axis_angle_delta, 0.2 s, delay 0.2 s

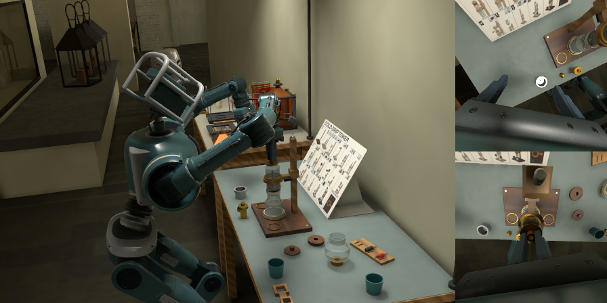R 422 9 259, 3 -1 -100, 27 -96 2, 16. L 400 277 268, 20 -15 -97, -61 -79 0, 92. Base. Camera 49 -1574 897, 12 93 -35, 99 -16 -7

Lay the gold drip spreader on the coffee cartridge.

right position: 0.1 0.0 -0.4; gripper: 0.0
left position: 0.0 0.0 0.0
base: 0.0 0.0 0.0
